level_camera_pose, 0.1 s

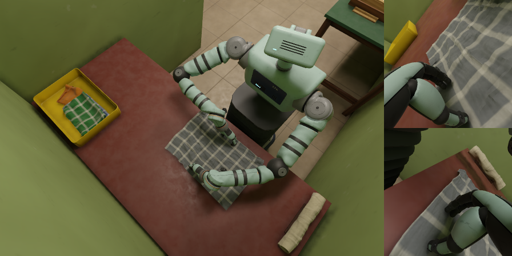R 213 1161 446, 0 100 0, 75 0 -67, 56, tips 13 5 104, 18 73 105, 3 74 105. L 45 1161 263, -1 100 0, 74 1 -67, 56, tips 13 -5 104, 18 -74 105, 3 -73 105. Base. Camera 1178, 1 91 40, 100 -1 0
R553790362500600500575500433056t500500500i500500500m500500500 L511790316499600500574501433056t500500500i500500500m500500500 B500500500

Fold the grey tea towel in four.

R553791362500600500575500433056 L511791316
